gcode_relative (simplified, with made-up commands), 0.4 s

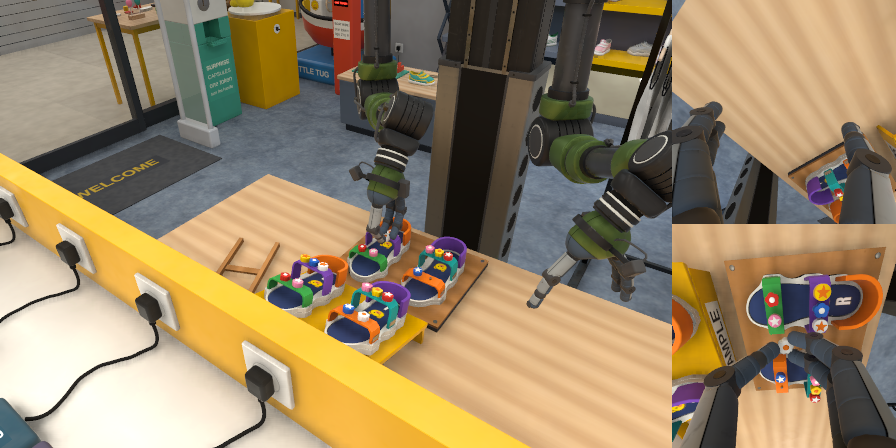R 421 26 111, -1 0 -100, -100 -2 1, 8, tips 0 -13 145, 12 12 146, -12 11 147. L 415 388 136, 0 0 -100, 71 -71 0, 126, tips 0 75 146, 12 -74 146, -12 -74 146. Base. Camera 1102 439 691, -64 -51 -57, -60 80 -3

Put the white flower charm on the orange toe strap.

T1 G91 G1 X9.8 Y77.9 Z-14.9 A-0.3 B-0.4 C-1.1 S0.0
T2 G91 G1 X0.0 Y0.4 Z-0.2
